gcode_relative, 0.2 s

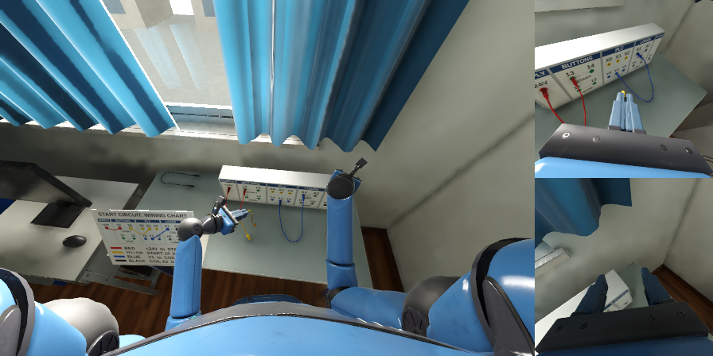R 553 -358 345, 63 -52 -58, -64 -77 0, 60. L 448 74 268, 51 -65 -57, -79 -61 -1, 3. Base. Camera 105 -4 940, 61 -3 -79, -5 -100 0

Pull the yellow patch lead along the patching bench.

T2 G91 G1 X15.5 Y-16.0 Z17.3 A-0.4 B0.0 C-6.6 S0.0
